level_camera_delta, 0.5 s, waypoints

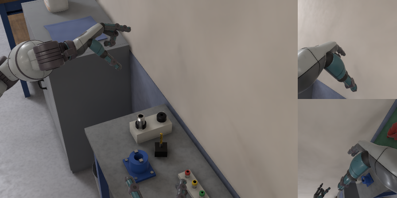R 19 762 541, -11 -17 98, 92 36 16, 119, tips 21 -14 152, 30 130 154, 6 130 155. L -94 687 1058, 85 52 12, -22 54 -81, 85, tips 21 14 152, 21 -129 153, 9 -54 93. Base. Camera 1123, 0 66 75, 100 0 0

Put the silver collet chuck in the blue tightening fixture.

R500500500t500500500i500500500 L495582516490527535501t500500500i500500500m500500500 B500500500
